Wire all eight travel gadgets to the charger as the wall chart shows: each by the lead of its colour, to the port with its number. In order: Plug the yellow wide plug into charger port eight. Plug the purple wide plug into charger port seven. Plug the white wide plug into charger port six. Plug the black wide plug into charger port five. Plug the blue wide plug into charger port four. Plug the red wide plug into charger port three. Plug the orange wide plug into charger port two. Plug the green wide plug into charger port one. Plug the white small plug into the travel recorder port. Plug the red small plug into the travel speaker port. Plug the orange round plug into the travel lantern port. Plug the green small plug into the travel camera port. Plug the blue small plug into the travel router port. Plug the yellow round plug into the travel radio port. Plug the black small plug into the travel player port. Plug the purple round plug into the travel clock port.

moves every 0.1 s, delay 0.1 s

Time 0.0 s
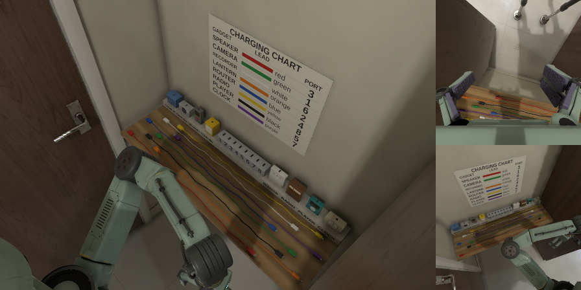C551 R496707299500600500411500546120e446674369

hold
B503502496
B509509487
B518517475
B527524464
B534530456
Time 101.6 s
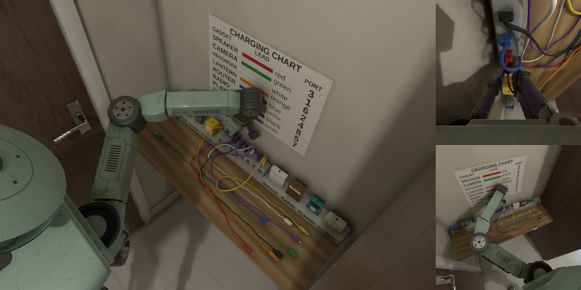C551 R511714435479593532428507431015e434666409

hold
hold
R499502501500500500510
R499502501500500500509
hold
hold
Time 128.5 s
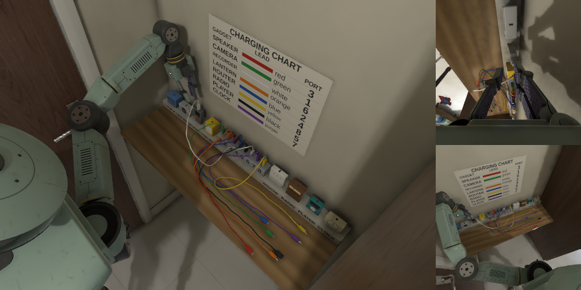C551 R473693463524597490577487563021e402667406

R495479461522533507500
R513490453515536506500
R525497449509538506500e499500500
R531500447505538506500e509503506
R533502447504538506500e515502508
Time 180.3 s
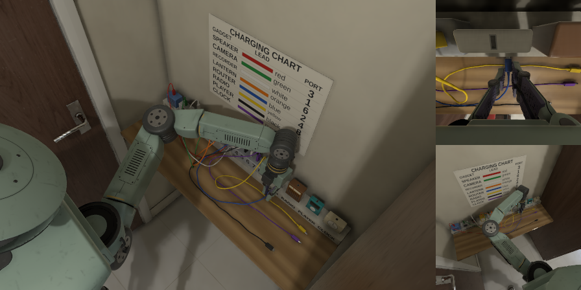C551 R543728382497600497570500429013e458671405

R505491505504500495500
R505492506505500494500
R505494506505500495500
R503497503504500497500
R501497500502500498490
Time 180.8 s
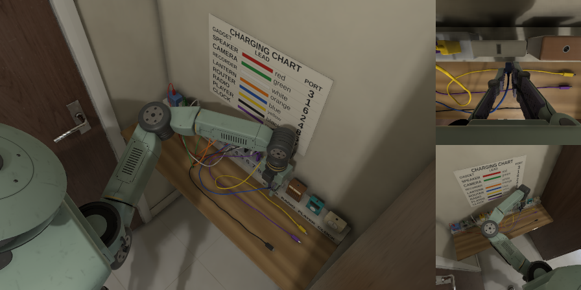C551 R546724384504600504570500429013e456668405

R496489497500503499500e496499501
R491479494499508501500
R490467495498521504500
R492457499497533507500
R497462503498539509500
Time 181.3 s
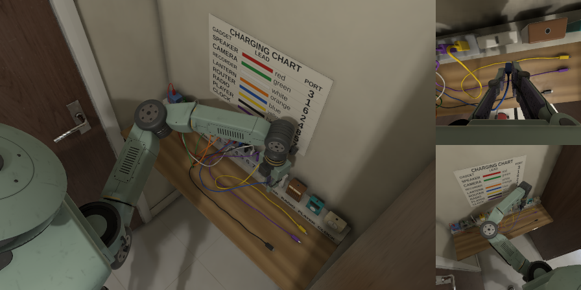C551 R542712382503600502552501415012e454665405

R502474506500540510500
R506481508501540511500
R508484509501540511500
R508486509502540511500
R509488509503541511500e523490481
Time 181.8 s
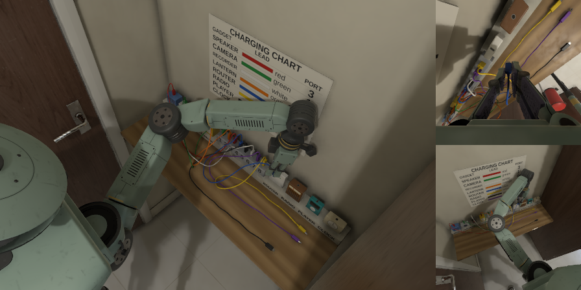C551 R544700386487599504487503401012e466662399

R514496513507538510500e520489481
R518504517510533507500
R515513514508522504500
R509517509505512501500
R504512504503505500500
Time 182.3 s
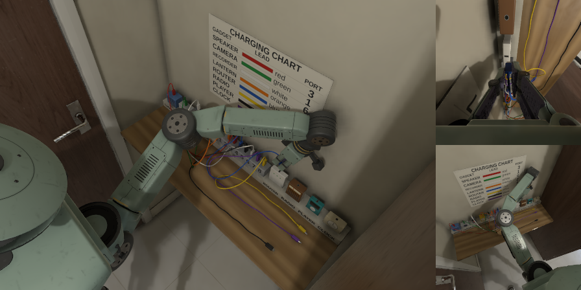C551 R551700393480594527429505429012e476660391

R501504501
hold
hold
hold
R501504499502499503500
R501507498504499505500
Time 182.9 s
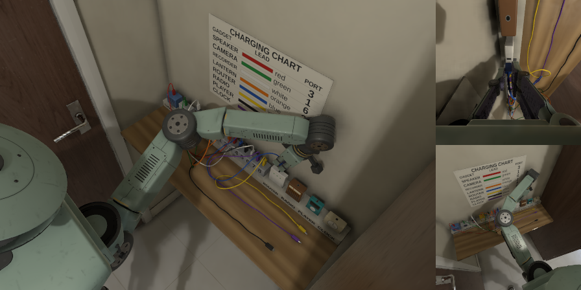C551 R552702394481594530427507431012e476661391

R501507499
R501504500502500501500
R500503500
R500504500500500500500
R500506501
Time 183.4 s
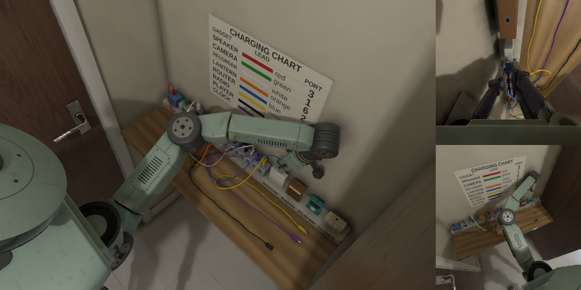C551 R552705393476591534428507431012e479662389

R500508501
R500511501
R499513502
R499515503
R498515503
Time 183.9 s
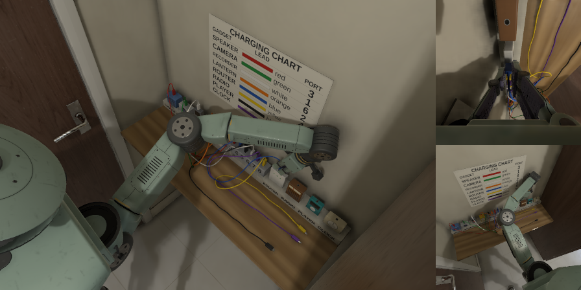C551 R552707393477591534428507431012e479662390

R499516503
R500517503
hold
R499514503
R500508502
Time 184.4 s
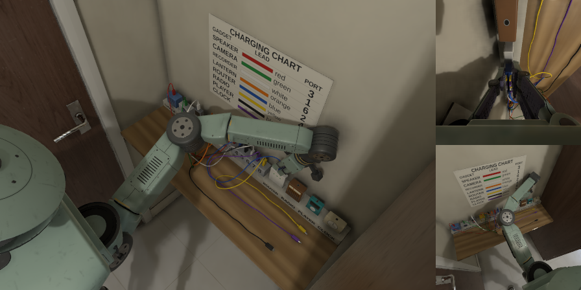C551 R552707393477591534428507431012e479663390

R500503502
R500501501
hold
hold
R500501501500500500510
R500501501500500500509
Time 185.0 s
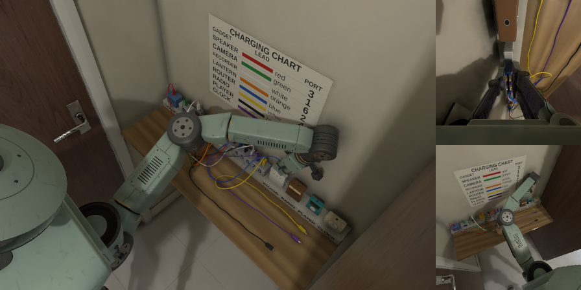C551 R552707393476591533428507431012e479663390

hold
hold
R501493496
R502482490499500499500
R500474481494502493500
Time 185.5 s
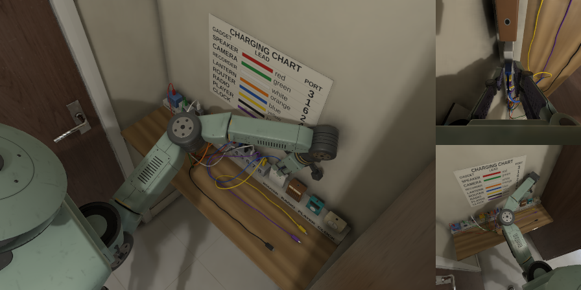C551 R552707393476591533428506431021e479662390

R492474472486504484500
R493484463481506481495
R505501453481507485500
R520518450485507492500
R530529453490506499500
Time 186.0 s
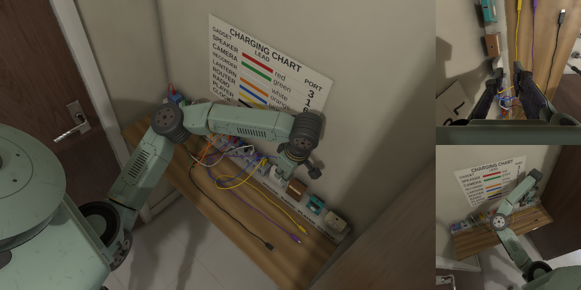C551 R552698376502599511424509436017e469661396

R530537460494505503500
R525545469496504504500
R517546479497503502500
R508539490
R502525497
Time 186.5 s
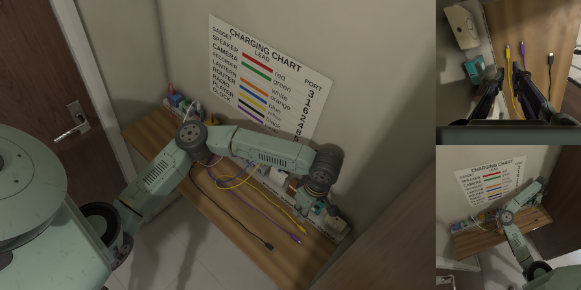C551 R566718356500600500419499442016e484673391

R500510500
R500502501500500500500
hold
hold
R500508500500498500500
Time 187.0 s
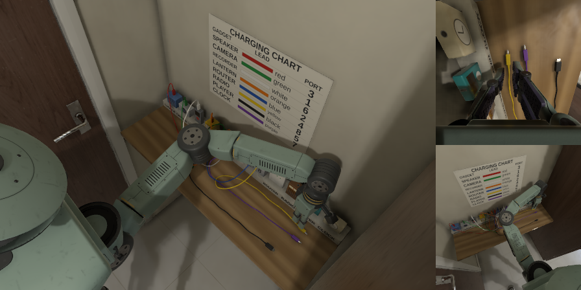C551 R567725356500600499419499442016e484676391

R500516500501496500500
R500518500501495500500
R500516499500496500500
R500513500
R500511500
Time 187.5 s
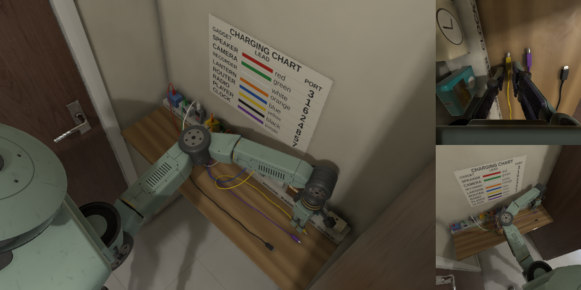C551 R567731356500600500422500437016e485679392

R500507500
R499503500500500500493
hold
hold
hold
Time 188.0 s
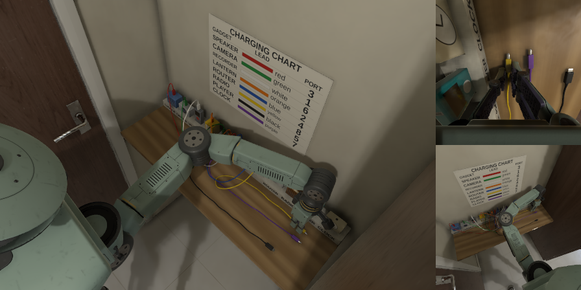C551 R566735356500600500423500437010e484681393

R500500500500500500497
hold
R500498500
R500488500500499500500
R498478501500495500500
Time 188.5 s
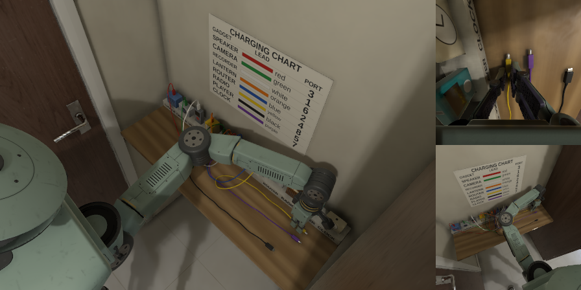C551 R566734356500600500423500437009e484680393

R492482502500482501500
R487491505500468502500
R486497505500461502500
R487499503500459502500
R488499502500457503500
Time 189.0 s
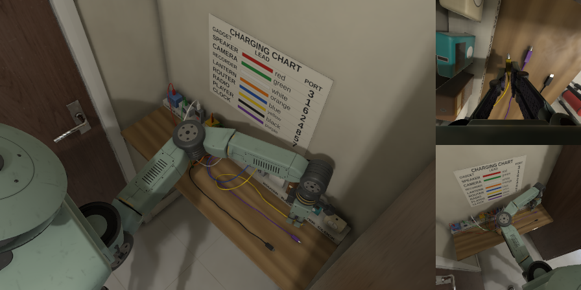C551 R561727357498600499463498407009e481675394

R490500501500458503500
R492500502501457503500e494496503
R495499502500459502500
R497499502500458502500
R498501504500461502500
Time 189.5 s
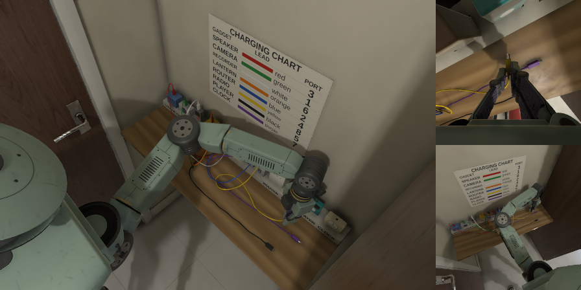C551 R557727358495600496541499409009e477672396

R501507506500473502500
R503512506500485501500
R503509503500494500500
R501503501500498500500
hold
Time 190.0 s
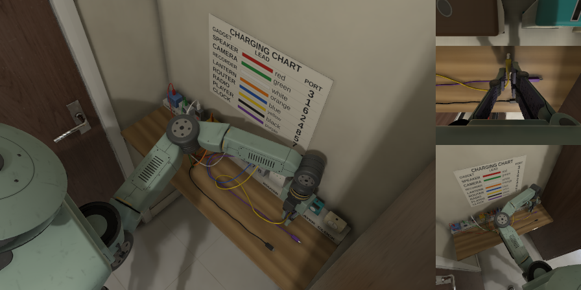C551 R557731360494600494570500429009e476671396

hold
R503502503
R506503506
R507503507
R505501505
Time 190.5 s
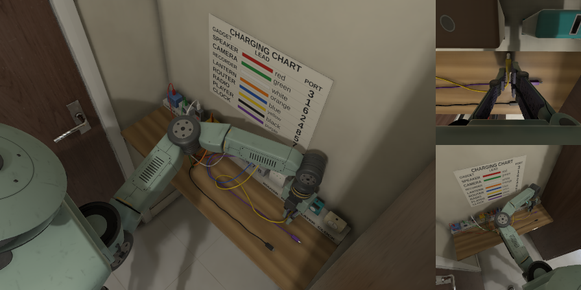C551 R559731362494600494571500429009e477672396

R503498503
R502496502
R502494502501500499500
R503492502
R503491503502499498500
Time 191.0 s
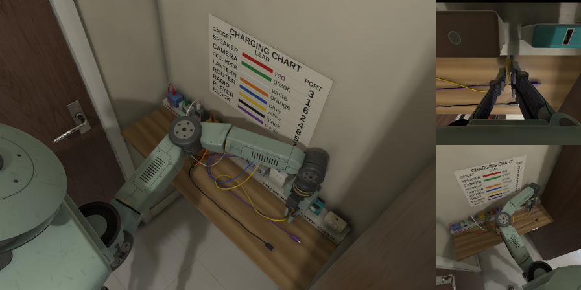C551 R560730363494600494570500429009e478672395

R504490504503499497500
R505490506504500496500
R507489507505500494500
R508491508506500493500
R507494508506500494505
